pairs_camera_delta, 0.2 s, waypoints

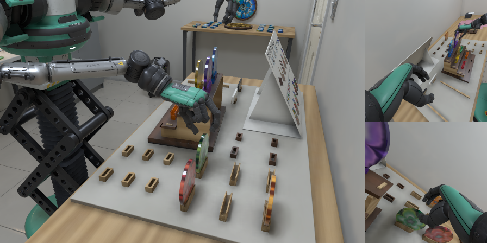R 53 14 744, 34 88 33, 89 -19 -42, 32, tips 15 23 124, 23 70 125, 6 70 125, -10 40 66, -21 40 59. L 156 -418 1215, -31 92 22, -60 -37 71, 40, tips 15 -19 125, 23 -74 125, 6 -74 125, -10 -40 66, -22 -39 59. Base. Camera 501, 1 -89 -46

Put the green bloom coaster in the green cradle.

R: position x=+0 y=+6 z=+3 rotation rx=-0.1 ry=+0.1 rz=-0.1 grip=-1 thumb thumb_x=+0 thumb_y=+0 thumb_z=+0 index index_x=+0 index_y=-1 index_z=+0 ring ring_x=+0 ring_y=+0 ring_z=+0 little little_x=-1 little_y=+0 little_z=+0 | L: position x=-1 y=-1 z=+0 rotation rx=+0.0 ry=+0.2 rz=+0.0 grip=+1 thumb thumb_x=+0 thumb_y=+0 thumb_z=+0 ring ring_x=+0 ring_y=+0 ring_z=+0 little little_x=+0 little_y=+0 little_z=+0 | base forward=+0 left=+0 turn_left=+0.0
